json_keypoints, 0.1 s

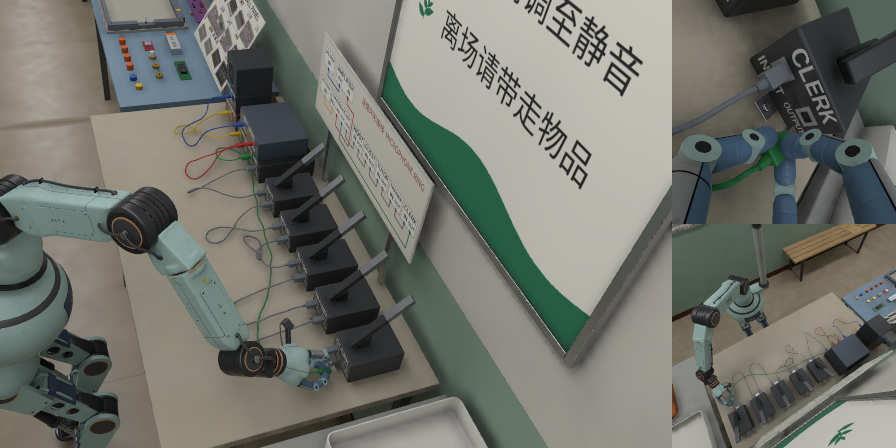R 583 -412 46, 82 7 -57, 36 -84 41, 8, tips 0 -15 145, 4 3 141, -13 8 145. Base. Camera 129 -1200 1358, 34 64 -69, 93 -35 13
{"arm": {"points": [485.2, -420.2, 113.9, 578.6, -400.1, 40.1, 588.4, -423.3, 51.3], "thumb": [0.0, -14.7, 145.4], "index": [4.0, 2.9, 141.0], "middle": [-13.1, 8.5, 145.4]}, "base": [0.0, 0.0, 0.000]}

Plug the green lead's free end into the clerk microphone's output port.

{"arm": {"points": [484.9, -420.0, 113.8, 579.9, -403.2, 41.8, 586.9, -420.0, 49.9], "thumb": [-1.0, -5.6, 141.3], "index": [7.1, 3.9, 142.4], "middle": [-3.6, -3.0, 138.9]}, "base": [0.3, 0.0, 0.000]}
